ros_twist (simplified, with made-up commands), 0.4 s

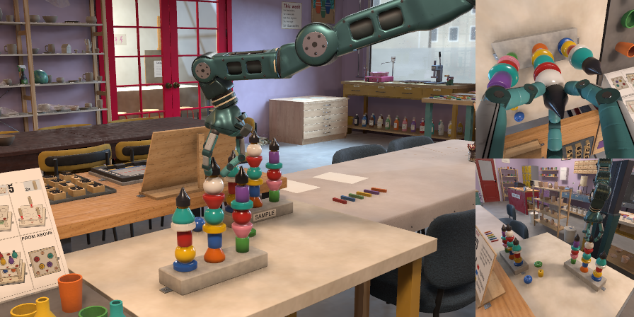R 496 394 271, 11 23 -97, 40 88 26, 32, tips 0 -24 151, 21 12 153, -22 13 153. Base. Camera -710 929 549, 88 -44 -19, -45 -90 -1

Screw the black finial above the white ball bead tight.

twist: {linear: {x: 0.002, y: 0.001, z: -0.001}, angular: {x: 0.02, y: -0.01, z: 1.84}}
gripper: {position: 0.037}
thumb: {thumb_x: 0.000, thumb_y: -0.005, thumb_z: 0.001}
index: {index_x: 0.004, index_y: 0.002, index_z: 0.000}
middle: {middle_x: -0.008, middle_y: 0.003, middle_z: 0.000}
cmd_vel: {linear: {x: 0.000, y: 0.000}, angular: {z: 0.000}}
